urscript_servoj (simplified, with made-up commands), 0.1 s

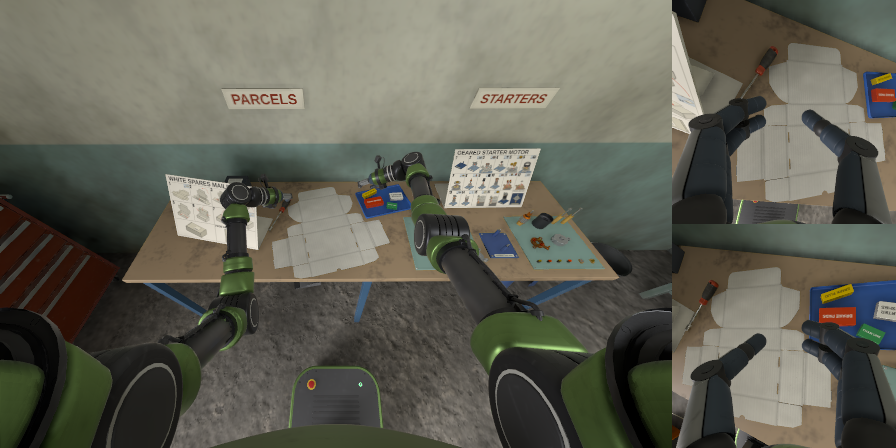R joints 5 55 31 60 -84 47, 833 -132 1095, 49 35 -80, 36 -92 -17, 39, tips 0 -29 146, 12 28 147, -12 28 147. L joints 10 24 87 51 -77 81, 738 229 1096, 59 -6 -80, 14 -98 17, 39, tips 0 29 145, 12 -28 147, -12 -28 147. Torso joints 769. Base. Head 0 53. Camera 111 0 1766, 60 0 -80, 0 -100 0
right: servoj([0.0803, 0.9545, 0.5476, 1.0499, -1.4627, 0.8248])
right: rq_move(176)
right: set_thumb([0.000, -0.029, 0.146])
right: set_index([0.012, 0.028, 0.147])
right: set_middle([-0.012, 0.028, 0.147])
left: servoj([0.1736, 0.4120, 1.5136, 0.8849, -1.3518, 1.4175])
left: rq_move(176)
left: set_thumb([0.000, 0.029, 0.145])
left: set_index([0.012, -0.028, 0.147])
left: set_middle([-0.012, -0.028, 0.147])
set_torso([0.769])
set_base([0.000, 0.000, 0.0000])
set_head([0.0003, 0.9187])

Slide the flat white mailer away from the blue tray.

right: servoj([0.0804, 0.9590, 0.5320, 1.0508, -1.4578, 0.8157])
right: rq_move(175)
left: servoj([0.1736, 0.4125, 1.5078, 0.8859, -1.3486, 1.4134])
left: rq_move(175)
set_torso([0.755])
set_base([0.000, 0.000, 0.0001])
